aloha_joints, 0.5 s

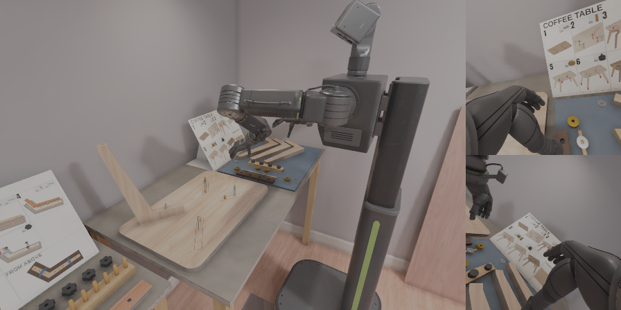R joints 92 93 -129 140 -24 -34 97, 419 -280 189, 50 15 -86, 82 25 52, 81, tips 13 -10 103, 18 89 104, 3 90 105, -11 90 102, -24 88 86. L joints 93 19 -123 111 -145 71 -28, 506 -7 128, 19 -34 -92, -87 -50 1, 66, tips 12 0 104, 17 -79 105, 3 -79 106, -11 -79 102, -23 -80 90. Torso joints 759. Base. Camera -91 948 605, 52 -76 -39, -83 -56 -1
[1.620, 0.326, -2.145, 1.929, -2.530, 1.232, -0.487, 0.82, 0.012, 0.000, 0.104, 0.017, -0.079, 0.105, 0.003, -0.079, 0.106, -0.011, -0.079, 0.102, -0.023, -0.080, 0.090, 1.601, 1.628, -2.248, 2.445, -0.422, -0.586, 1.694, 1.00, 0.013, -0.010, 0.103, 0.018, 0.089, 0.104, 0.003, 0.090, 0.105, -0.011, 0.090, 0.102, -0.024, 0.088, 0.086, 0.759, 0.000, 0.000, 0.000]

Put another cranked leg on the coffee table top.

[1.620, 0.326, -2.145, 1.931, -2.530, 1.233, -0.487, 0.82, 0.012, 0.000, 0.104, 0.017, -0.079, 0.105, 0.003, -0.079, 0.105, -0.011, -0.079, 0.102, -0.023, -0.080, 0.090, 1.601, 1.629, -2.249, 2.446, -0.423, -0.587, 1.695, 1.00, 0.013, -0.010, 0.103, 0.018, 0.089, 0.104, 0.003, 0.090, 0.105, -0.011, 0.090, 0.102, -0.024, 0.088, 0.086, 0.759, 0.016, 0.004, -0.255]
